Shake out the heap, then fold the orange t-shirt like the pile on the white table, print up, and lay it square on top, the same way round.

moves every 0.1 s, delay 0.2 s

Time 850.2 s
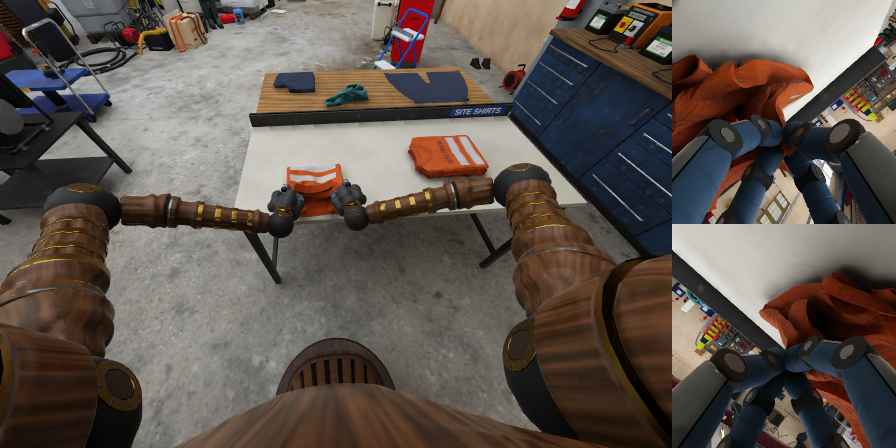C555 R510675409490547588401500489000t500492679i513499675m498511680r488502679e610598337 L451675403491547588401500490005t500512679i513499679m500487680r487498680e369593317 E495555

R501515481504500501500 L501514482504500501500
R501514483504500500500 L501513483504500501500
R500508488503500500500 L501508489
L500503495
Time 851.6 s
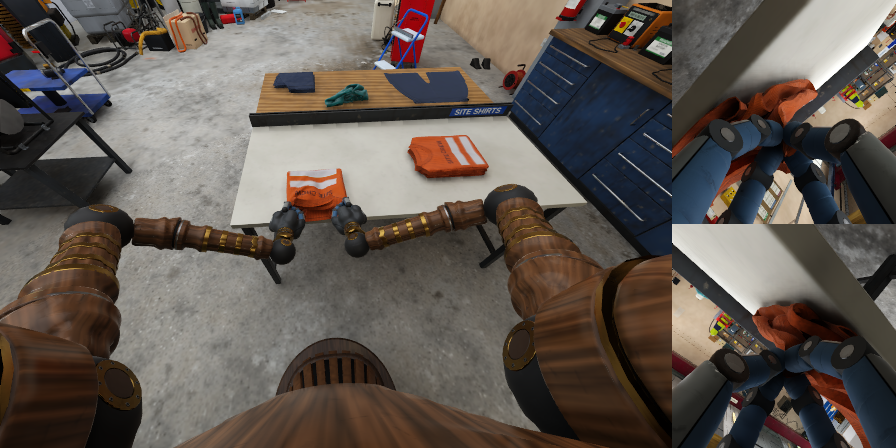C555 R510684399490540591401500490000t500492679i513499675m498511680r488502679e608607334 L451684393491541591401500490005t500511679i513499679m500487680r487498680e370601314 E495555

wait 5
R499490504499500500500 L500491504499500500500
R498481510497500500500 L498481510497500500500
R498477513496500500500e500479509 L497477513497500499500
R498477514497500499500 L498478514497500499500
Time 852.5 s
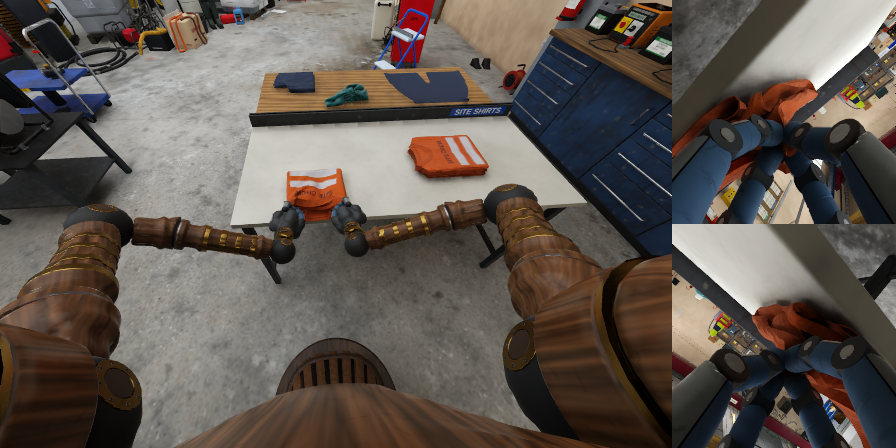C555 R509681401490541591401500490000t500492679i513499675m498511680r488502679e609604335 L451681395491542590401500490005t500511679i513499679m500487680r487498680e369598315 E495555

R497478516497500499500 L497478516496500500500e500477508
R497478518496500500500 L497477518496500500500e500475508
R498477519497500500500 L498477519497500499500e500477507
R498477519497500500500 L498477519497500499500
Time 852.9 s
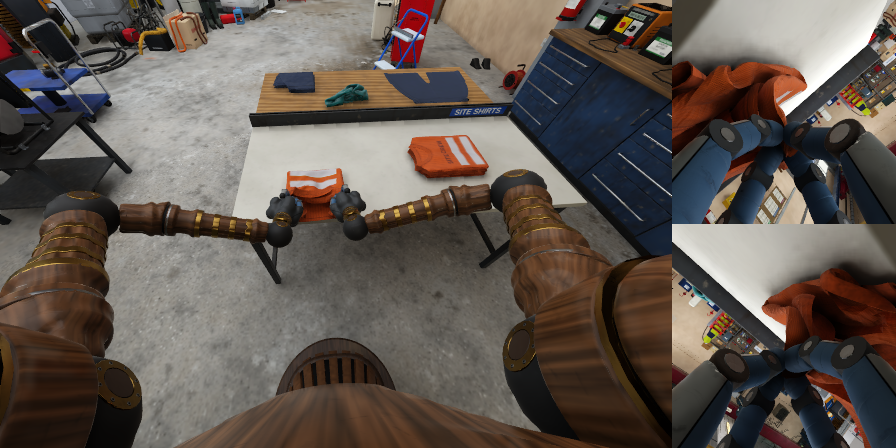C555 R508672408491547588401500490000t500492679i513499675m498511680r488502679e609594338 L450672402491547588401500490005t500511679i513499679m500487680r487498680e367588317 E495555

R498475521496500499500 L497475521496500500500
R497474524496500499500 L497474524496500500500
R497474527496500500500e494473509 L497474527496500499500
R497473529495499500500 L497473529496500499500
